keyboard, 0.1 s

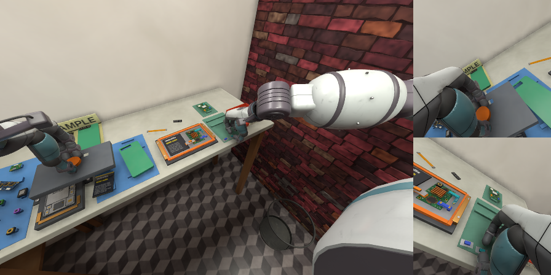R 114 426 440, 0 100 0, -43 0 90, 5, tips 24 40 133, 26 78 135, 8 54 90. L -360 309 225, 1 100 3, 53 2 -85, 28, tips 21 -35 154, 34 -83 155, 9 -83 154. Base. Camera 427, 0 70 71, 100 0 0

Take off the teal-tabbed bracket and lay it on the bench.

R> index 0 0 1 middle 0 1 1 L> x16
